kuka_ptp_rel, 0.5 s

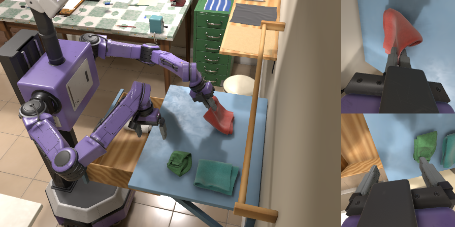R joints 86 43 111 108 -46 -132 22, 493 -152 911, 14 0 -99, 99 -2 14, 94. L joints 77 19 116 71 -100 -101 -15, 697 97 866, 51 0 -86, -86 1 -51, 9. Torso joints 599. Base. Camera 808 -971 1865, -20 69 -70, 97 25 -3

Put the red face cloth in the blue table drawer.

R: PTP_REL {A1 -0.12, A2 0.00, A3 0.02, A4 0.03, A5 -0.14, A6 0.06, A7 -0.05}
L: PTP_REL {A1 2.50, A2 0.72, A3 2.72, A4 3.43, A5 8.86, A6 -10.81, A7 5.82}
L: GRIP(6.7)
